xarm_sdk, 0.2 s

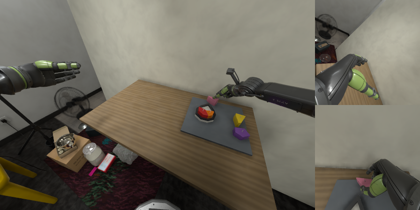R 662 -344 83, 37 44 -82, 77 -64 1, 26, tips 15 19 124, 15 75 125, 6 44 75, -10 40 66, -22 39 60. L 466 315 328, 66 -74 -9, -71 -66 23, 96, tips 15 12 123, 21 -106 124, 4 -106 125, -13 -107 122, -28 -104 102. Base. Camera 94 -7 456, 77 5 -63, 6 -100 -1
right.set_servo_cartesian([661.6, -344.1, 83.0, 179.5, -35.1, 50.6])
right.set_gripper_position(226)
right.move_thumb(15.4, 18.7, 124.1)
right.move_index(15.2, 74.7, 125.5)
right.move_middle(6.3, 43.7, 74.5)
right.move_ring(-9.7, 40.4, 66.0)
right.move_little(-21.5, 38.8, 59.6)
left.set_servo_cartesian([465.9, 315.1, 327.7, 112.0, -75.8, 20.3])
left.set_gripper_position(850)
left.move_thumb(15.0, 12.0, 123.1)
left.move_index(21.1, -105.6, 124.2)
left.move_middle(4.0, -106.2, 125.3)
left.move_ring(-12.6, -106.9, 121.5)
left.move_little(-28.1, -104.4, 102.2)
base.move(0.0, 0.0, 0.0)

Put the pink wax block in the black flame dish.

right.set_servo_cartesian([661.9, -343.8, 79.7, 179.6, -35.0, 50.5])
right.set_gripper_position(229)
right.move_thumb(15.5, 18.3, 124.2)
right.move_index(15.1, 74.8, 125.5)
right.move_middle(6.3, 43.9, 74.0)
right.move_little(-21.2, 39.0, 59.3)
left.set_servo_cartesian([466.4, 314.9, 327.7, 111.9, -75.7, 20.4])
base.move(-0.1, 0.2, 0.0)
